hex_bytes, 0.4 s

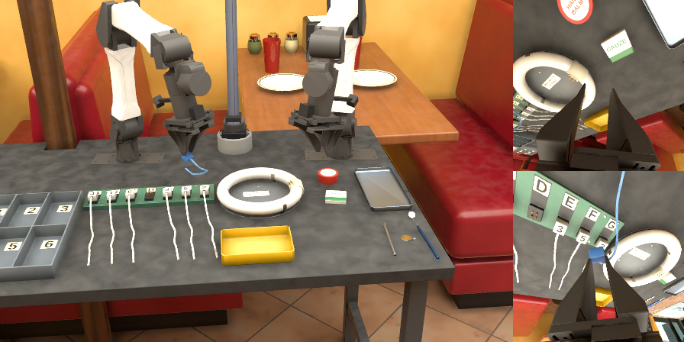R -186 604 1320, 20 98 -10, 69 -7 72, 19. L 144 604 1298, -17 97 -15, 62 -1 -79, 34. Camera 730, -1 45 89, 100 3 0

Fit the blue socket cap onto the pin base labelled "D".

8746338518AF7F4B80E2B8008008008008008008B0
